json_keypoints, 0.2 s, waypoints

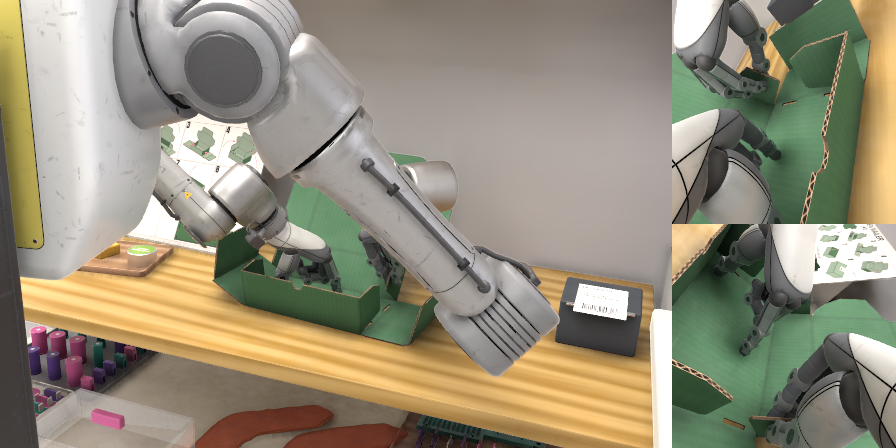R 613 -335 58, 31 -19 -93, 57 82 2, 0, tips 17 39 133, 23 50 132, 7 56 135, -11 62 130. L 582 -194 14, 14 4 -99, -46 89 -3, 72, tips 9 11 133, 17 -109 135, 7 -47 80, -11 -43 71. Base. Camera -566 -444 540, 93 16 -31, 18 -98 3
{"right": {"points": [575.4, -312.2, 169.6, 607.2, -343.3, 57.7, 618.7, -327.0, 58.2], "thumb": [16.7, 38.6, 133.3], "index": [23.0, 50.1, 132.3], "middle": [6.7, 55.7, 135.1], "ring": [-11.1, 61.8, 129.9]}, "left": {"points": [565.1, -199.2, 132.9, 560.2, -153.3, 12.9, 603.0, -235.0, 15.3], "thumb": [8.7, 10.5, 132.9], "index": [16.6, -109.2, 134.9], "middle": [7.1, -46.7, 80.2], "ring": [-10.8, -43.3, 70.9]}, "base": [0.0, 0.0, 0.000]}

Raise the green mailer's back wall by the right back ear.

{"right": {"points": [548.8, -296.1, 145.0, 595.2, -336.4, 41.4, 606.2, -319.7, 41.8], "thumb": [20.7, 76.9, 113.2], "index": [20.7, 36.3, 124.3], "middle": [4.9, 37.1, 124.5], "ring": [-10.7, 57.6, 128.5]}, "left": {"points": [566.9, -194.7, 115.6, 565.3, -157.2, -4.8, 601.4, -225.2, -1.7], "thumb": [11.7, -6.3, 136.8], "index": [17.1, -98.3, 137.5], "middle": [7.1, -46.7, 80.3], "ring": [-10.7, -43.3, 70.5]}, "base": [-0.1, -0.1, 0.000]}
